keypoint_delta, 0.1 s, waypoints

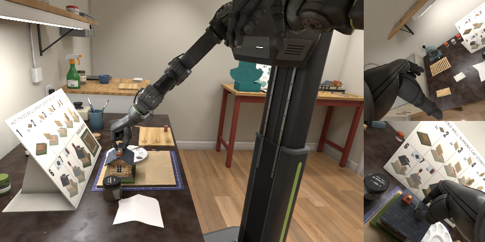R -186 359 771, -1 100 -2, -99 -2 -17, 4, tips 13 27 104, 13 49 105, 6 38 54, -9 36 48, -18 35 44. L 119 -8 408, 0 100 0, 92 0 39, 81, tips 13 10 103, 18 -89 104, 3 -90 105, -11 -90 102, -24 -88 86. Base. Camera 478, 2 31 95, 100 -7 0

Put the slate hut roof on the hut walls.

R500500500496500500505500501t500501500i500499500m500500500r500500500l500500500 L500500500500500500500500500 B500500500
